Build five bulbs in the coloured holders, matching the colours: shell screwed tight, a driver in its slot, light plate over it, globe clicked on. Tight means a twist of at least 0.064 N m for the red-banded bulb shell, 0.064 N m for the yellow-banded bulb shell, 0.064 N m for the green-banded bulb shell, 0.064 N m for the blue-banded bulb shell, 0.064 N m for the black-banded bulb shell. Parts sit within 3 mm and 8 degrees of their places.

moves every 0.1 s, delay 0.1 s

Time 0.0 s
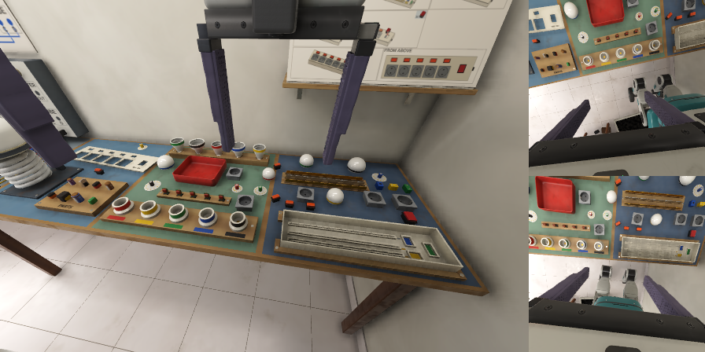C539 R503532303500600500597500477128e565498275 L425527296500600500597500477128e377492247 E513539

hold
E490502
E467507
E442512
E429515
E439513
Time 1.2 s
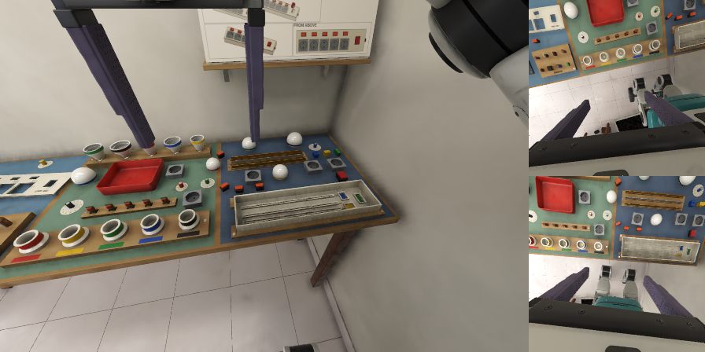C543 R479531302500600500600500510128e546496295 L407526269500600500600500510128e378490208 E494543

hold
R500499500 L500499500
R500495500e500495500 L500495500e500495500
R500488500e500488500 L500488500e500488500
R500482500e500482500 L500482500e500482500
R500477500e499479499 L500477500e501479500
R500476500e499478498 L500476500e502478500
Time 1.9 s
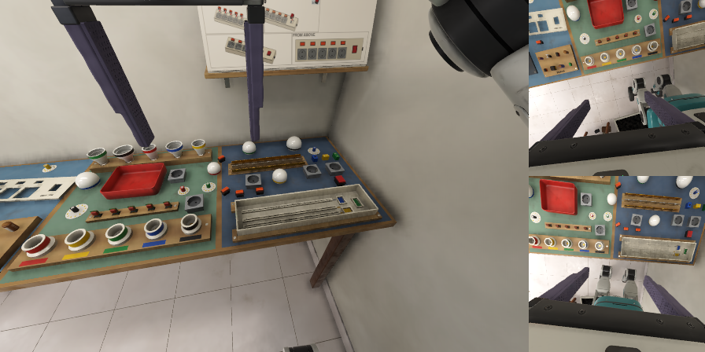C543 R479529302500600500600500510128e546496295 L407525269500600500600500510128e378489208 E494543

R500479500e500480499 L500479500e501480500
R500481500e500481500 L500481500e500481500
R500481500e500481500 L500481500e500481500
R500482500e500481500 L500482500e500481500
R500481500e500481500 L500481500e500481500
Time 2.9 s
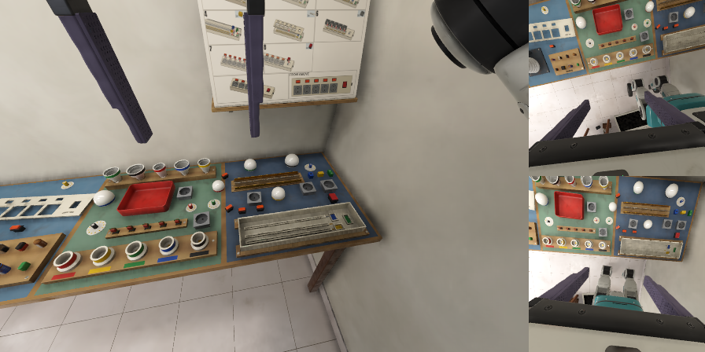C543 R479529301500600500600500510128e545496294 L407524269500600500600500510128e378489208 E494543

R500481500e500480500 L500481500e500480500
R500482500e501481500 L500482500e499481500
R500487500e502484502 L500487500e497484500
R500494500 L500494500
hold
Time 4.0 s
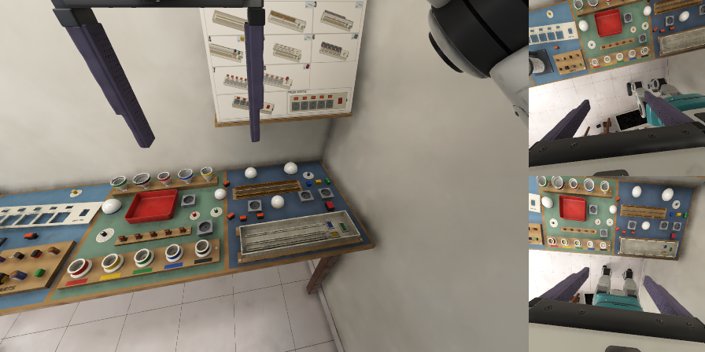C543 R479530301500600500600500510128e546496295 L407526269500600500600500510128e378490208 E494543

B500500515
B500500522
R499500500 B500500529
B500500536
B500500542
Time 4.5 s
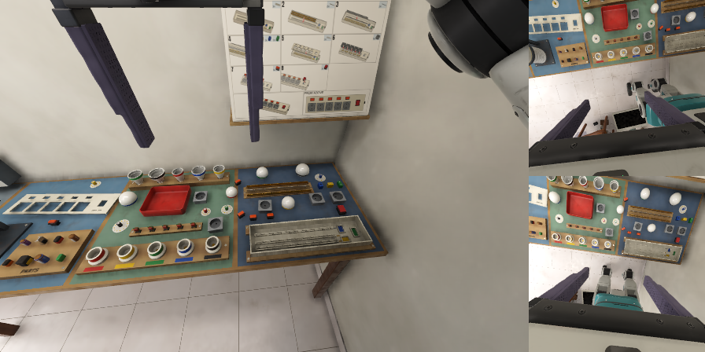C543 R479530302500600500600500510128e546496295 L407526269500600500600500510128e377490208 E494543

L499500499 B500500548
B500500554
B500500559
B500500564
B500500568
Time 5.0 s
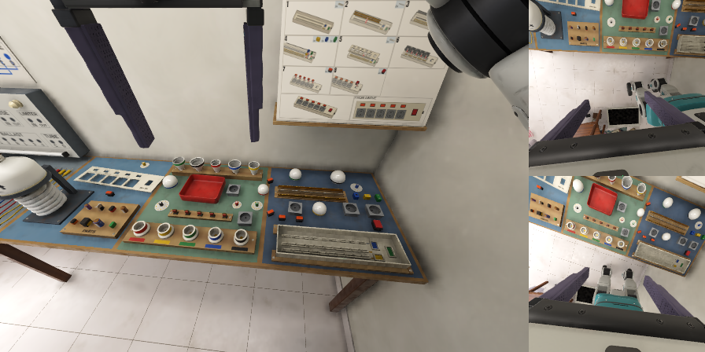C543 R479530302500600500600500510128e546496295 L407526269500600500600500510128e377490208 E494543

B500500572
R499500499 B500500575
B500500577
B500500579
B500500581
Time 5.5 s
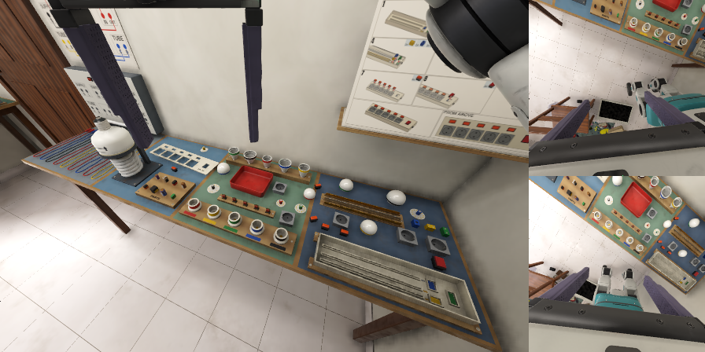C543 R478530301500600500600500510128e545496295 L407526269500600500600500510128e377490208 E494543

L500500499 B500500582
B500500582
B500500581
B500500580
B500500578
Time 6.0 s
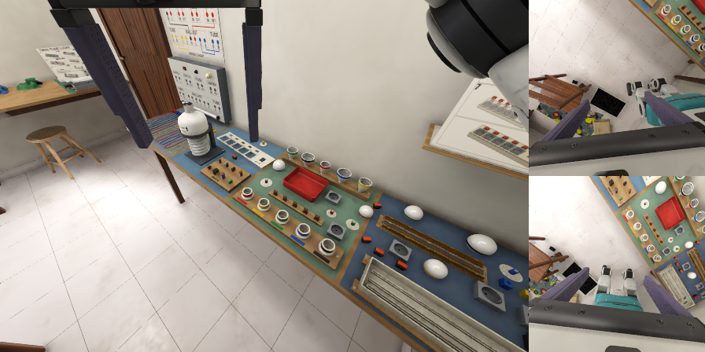C543 R478530301500600500600500510128e545496295 L407526269500600500600500510128e377490207 E494543

B500500576
B500500573
B500500570
B500500566
B500500561
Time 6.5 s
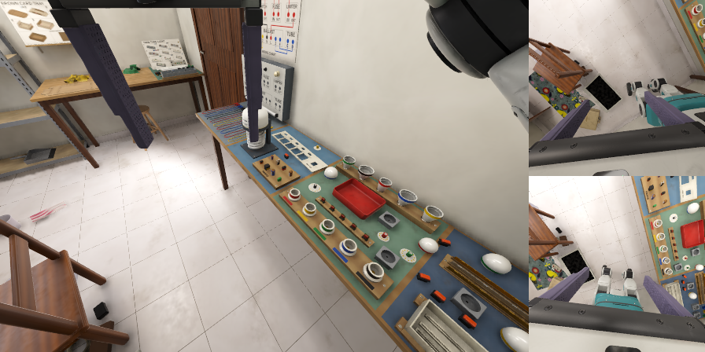C543 R478530301500600500600500510128e548496294 L407526269500600500600500510128e377490211 E494543

B500500556
L501499501 B500500550
R501500501 B500500545
B500500539
B500500532
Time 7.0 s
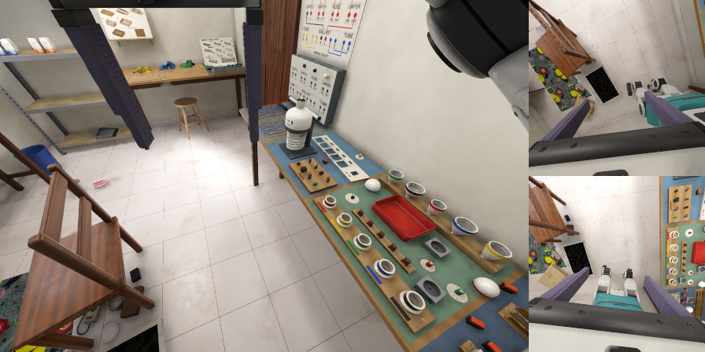C543 R479530302500600500600500510128e547496294 L407526269500600500600500510128e377490210 E494543

B500500525
B500500518
R501500500 L501500501 B500500511
hold
B505500501
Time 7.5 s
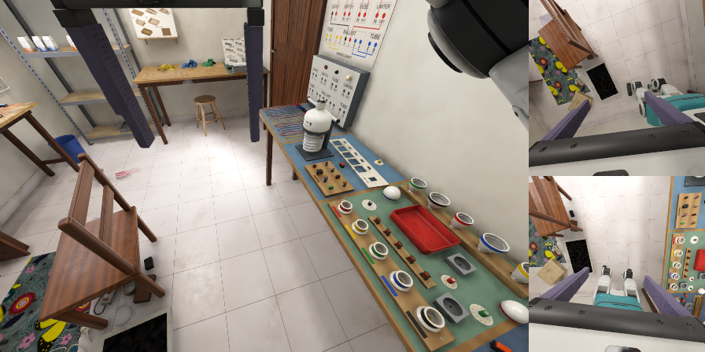C543 R479530302500600500600500510128e546496295 L407526269500600500600500510128e378490208 E494543

B514500500
B523500500
B532500500
B541500500
R500500501 B548500500
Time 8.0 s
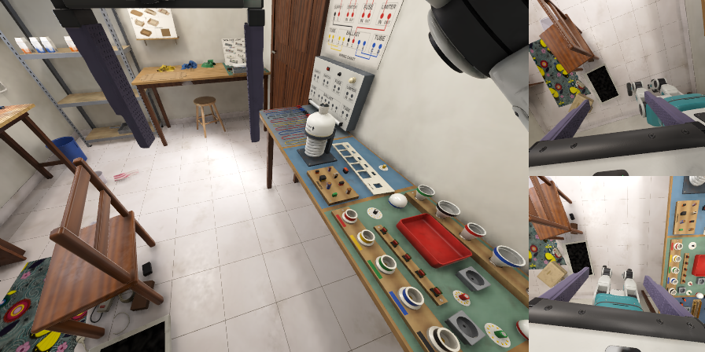C543 R479530302500600500600500510128e546496293 L407526269500600500600500510128e378490206 E494543

B554500500
B559500499
B563500499
B566500500
B567500500
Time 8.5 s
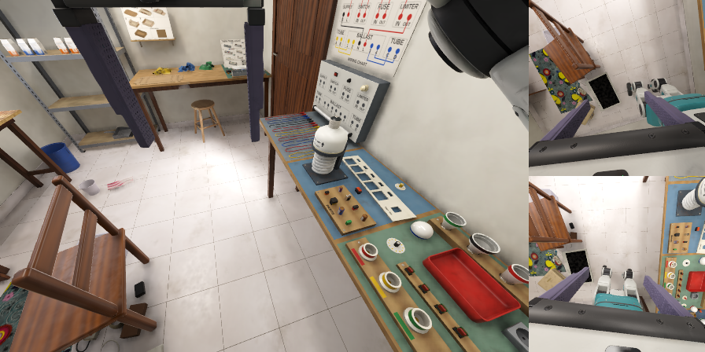C543 R479530302500600500600500510128e546496295 L407526269500600500600500510128e378490208 E494543

B567500500
B565500500
B562500500
B557500499
B552500499
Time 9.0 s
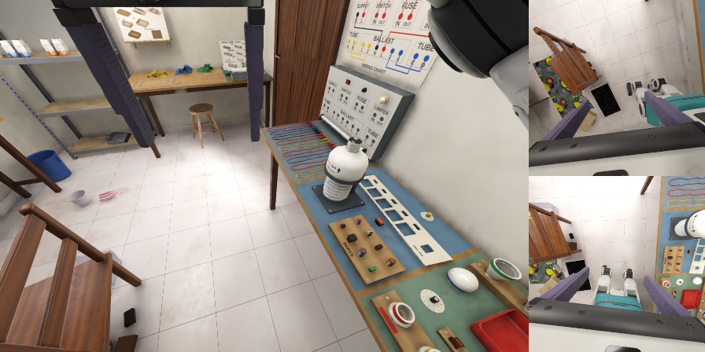C543 R479530302500600500600500510128e546496295 L407526269500600500600500510128e378490208 E494543

L500500499 B545500500
B538500500
B530500500
B521500500
B511500500
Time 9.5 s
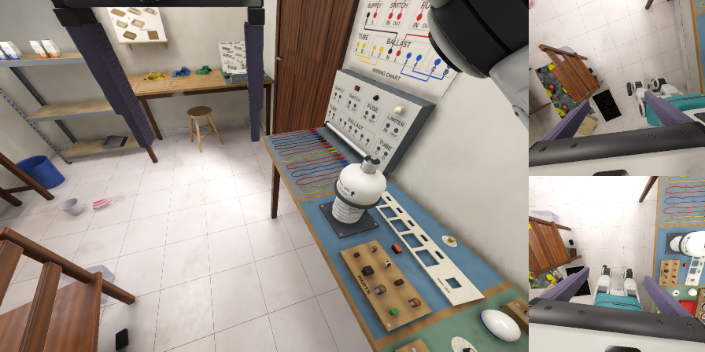C543 R479530302500600500600500510128e546496294 L407526269500600500600500510128e378490207 E494543

B503500499
B500500494
B500500487
B502500479
B504500472
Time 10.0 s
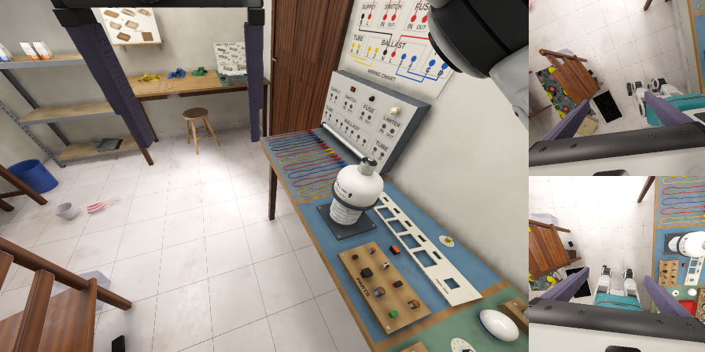C543 R479530302500600500600500510128e545496295 L407526269500600500600500510128e378490207 E494543

B505500466
R501500500 B505500460
R501500500 B505500453
L501500501 B505499447
B506499442
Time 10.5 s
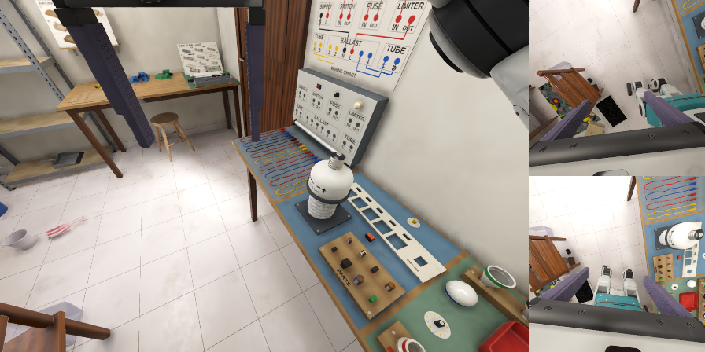C543 R479530302500600500600500510128e544496296 L407526269500600500600500510128e378490205 E494543

B507500437
B507500433
R500500500 B507499429
B508499426
B508500423
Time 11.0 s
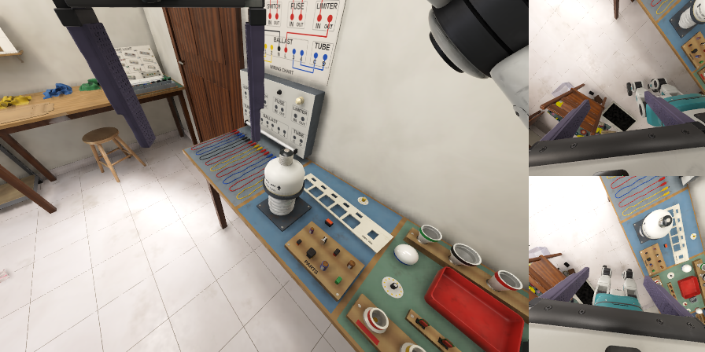C543 R479530302500600500600500510128e546496295 L408526269500600500600500510128e378490208 E494543

B508500421
B508499419
B508499418
B508499418
B509499419
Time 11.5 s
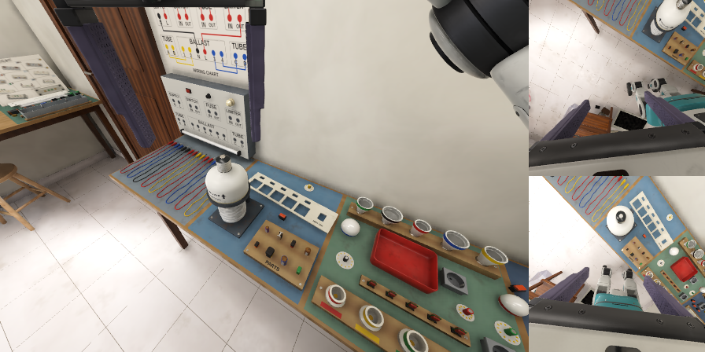C543 R479530302500600500600500510128e543496296 L408526269500600500600500510128e378490204 E494543

R500500500 L500500500 B509500421
B508500422
B507499424
B507499427
B507500431
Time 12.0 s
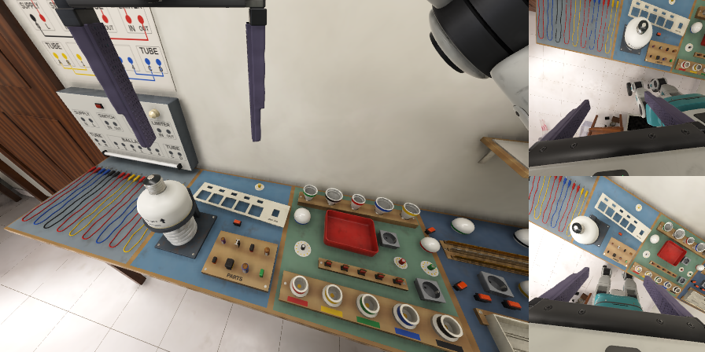C543 R479530302500600500600500510128e544496296 L408526270500600500600500510128e378489204 E494543

B507500436
B507500440
B506500445
B505500450
R499500499 L499500499 B504499457
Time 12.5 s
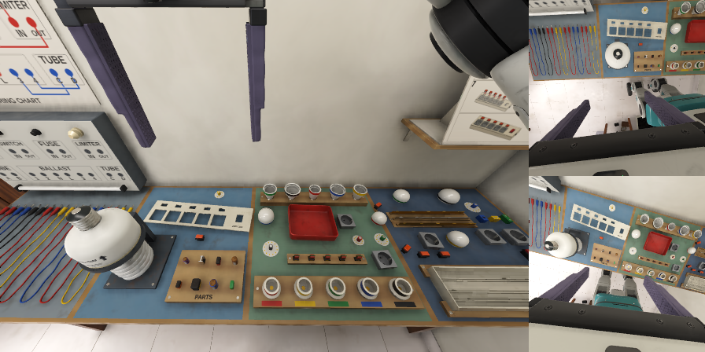C543 R479530302500600500600500510128e546496295 L408526270500600500600500510128e378489208 E494543

B504499463
B503500470
B502501476
B502500483
L499500498 B501500491
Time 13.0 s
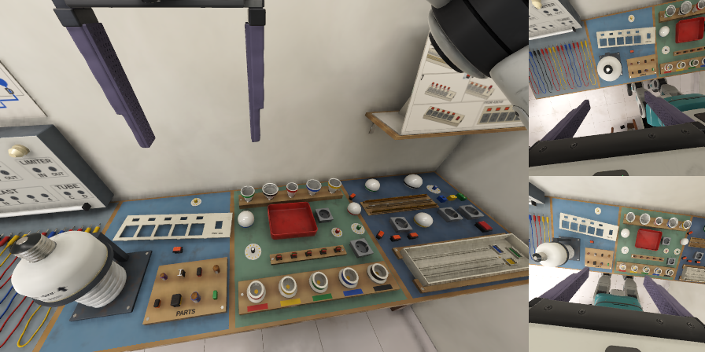C543 R479530302500600500600500510128e546496295 L407526269500600500600500510128e378490208 E494543

R500500500 L500500499
hold
hold
hold
hold
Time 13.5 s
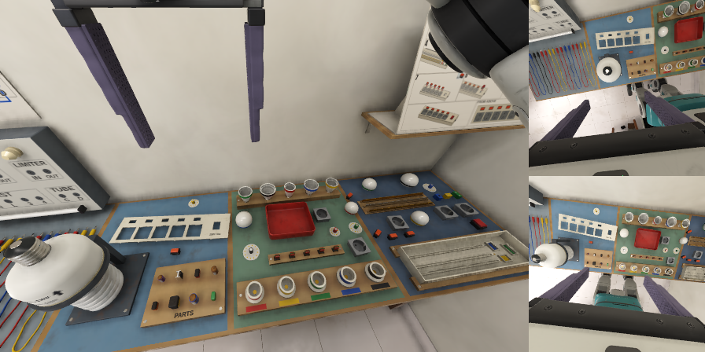C543 R479530301500600500600500510128e546496295 L407526269500600500600500510128e378490208 E494543

hold
R504505506500500500460e508498500
R509511513500499500460e514497501
R517520524500497500460e523498502
R524528534500496500500e529499502
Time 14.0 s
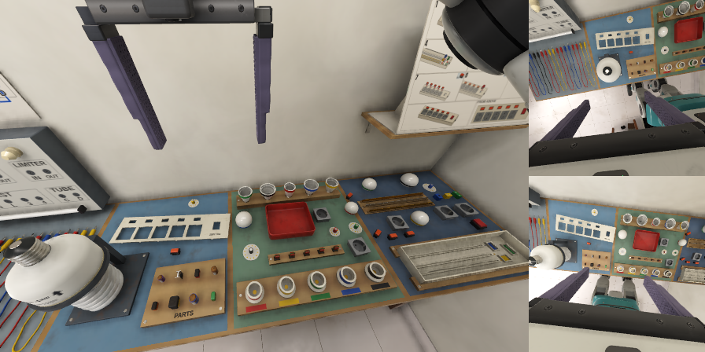C543 R483536307500600500599500512128e552495295 L407526269500600500600500510128e378490208 E494543

R527533539500496500500e530502503
R528535540500495500460e528510506
R528537539500495500468
R528539539500495500500
R527540538501495500500
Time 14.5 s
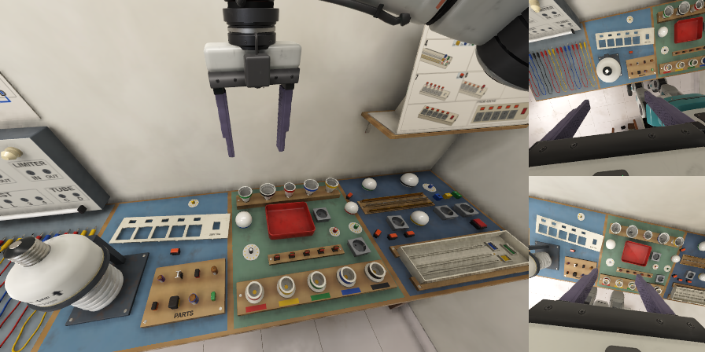C543 R499556329500600499598500521078e566503300 L407526269500600500600500510128e377490208 E494543

R526540537501495500500
R525542536501496500500
R525543536501496500500
R524545534501496500500
R522547532501496500500
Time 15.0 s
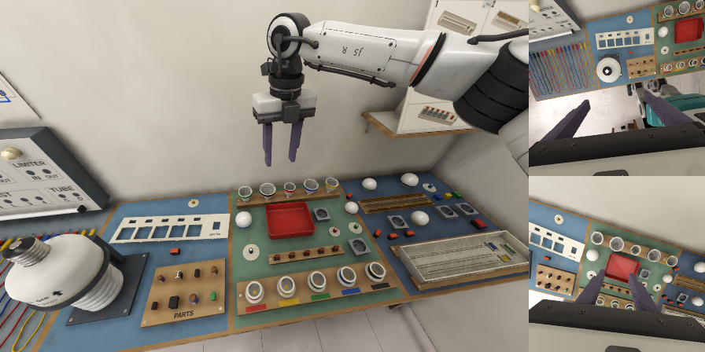C543 R513580349500600500596500530056e572517304 L407526269500600500600500510128e377490208 E494543

R521549529
R519550526500498500500
R515552521
R510550516
R505538509
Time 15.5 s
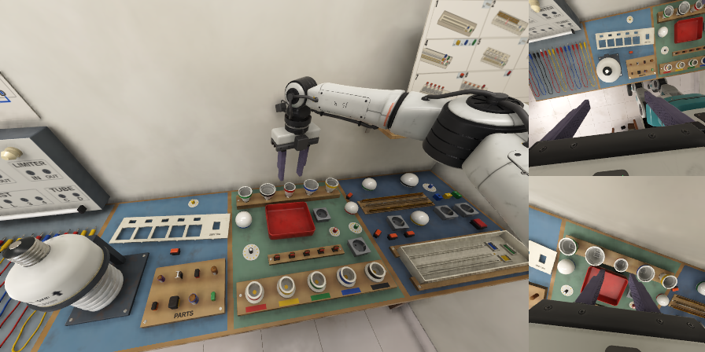C543 R522608362500600499594501533056e571533306 L407526269500600500600500510128e377490208 E494543

R501524504
R499511501
R500503500501500500500
hold
hold
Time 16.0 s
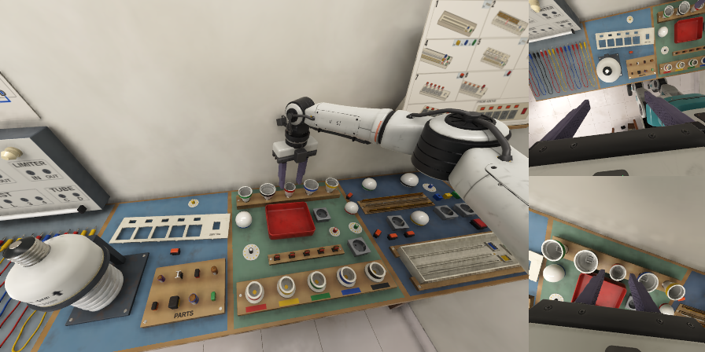C543 R523615363500600500594500533056e571536306 L407526269500600500600500510128e378490208 E494543

hold
hold
R500505501
R500511502
R500518501
R500521501
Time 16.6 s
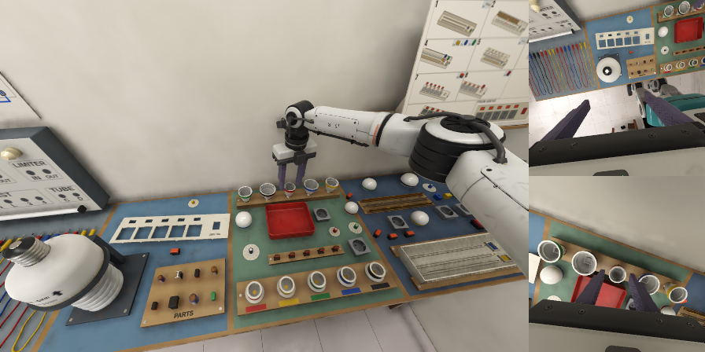C543 R523619363500600500594500533056e570539306 L407526269500600500600500510128e378490208 E494543

R500518500
R500510500
R500505500
R500503500
hold
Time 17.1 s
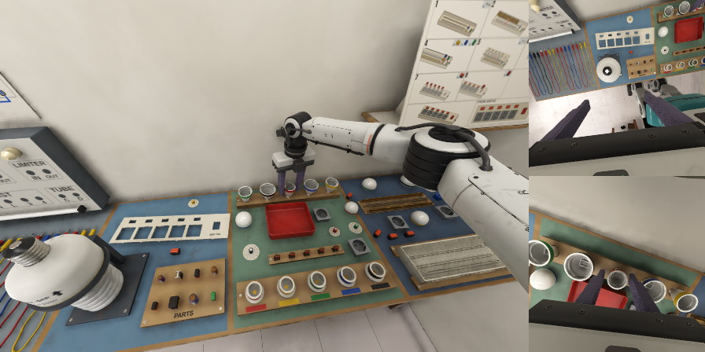C543 R523625363500600500594500533056e569542306 L407526269500600500600500510128e378490208 E494543

hold
R500500500500500500477
hold
hold
hold
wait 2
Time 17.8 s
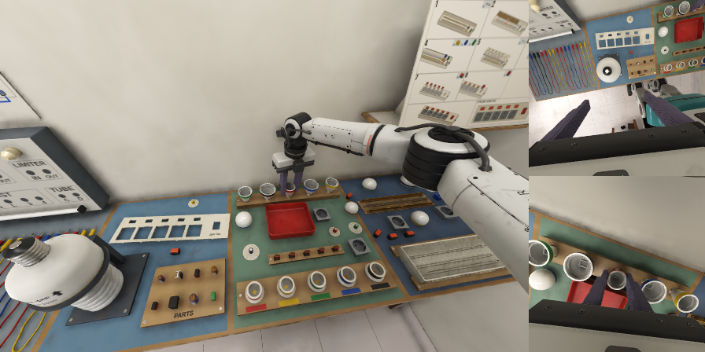C543 R523625363500600500594500533041e569542306 L407526269500600500600500510128e378490208 E494543

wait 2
R500492500500500500490
R500483500
R499475500
R498471496
R494468484
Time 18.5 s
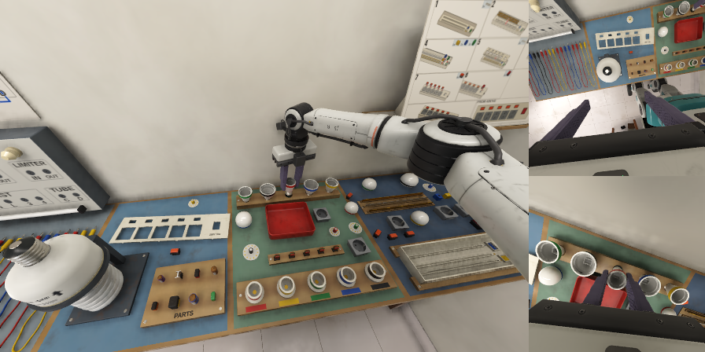C543 R522617363500600500594500533041e570539306 L407526269500600500600500510128e378490208 E494543

R489469469
R485475457
R482482449
R481489445e509487497
R480493444
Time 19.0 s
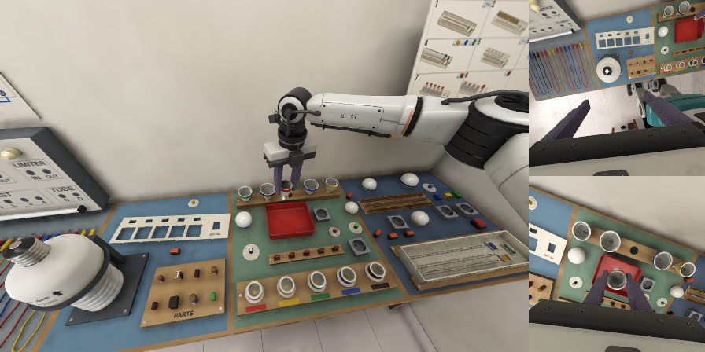C543 R515603343500600501594500533041e579529304 L407526269500600500600500510128e377490208 E494543

R480497444
R480499444
R479501444
R479504444
R479506444
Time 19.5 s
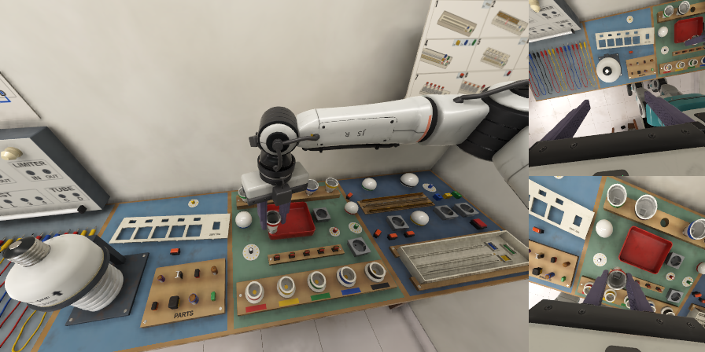C543 R504602312500600501594500533041e579525304 L407526269500600500600500510128e377490208 E494543

R480509445e476497504
R482513449e473501504
R484516455
R489516469
R494514485
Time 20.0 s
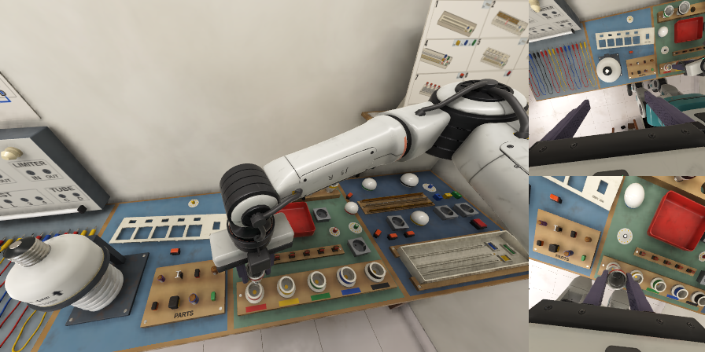C543 R494608284500600501594500533041e565526306 L407526269500600500600500510128e378490208 E494543

R498508494
hold
R500500500
hold
hold
R500505501
